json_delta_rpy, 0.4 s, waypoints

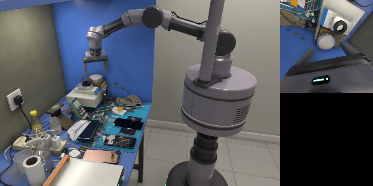R 567 435 985, 39 -9 -91, 21 98 0, 106. Camera -590 874 1474, 74 -49 -47, -55 -84 1

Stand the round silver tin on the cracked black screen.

{"arm": {"position": {"x": 15.2, "y": -2.5, "z": -55.3}, "rotation": {"roll": 0.1, "pitch": -0.1, "yaw": 0.0}}}
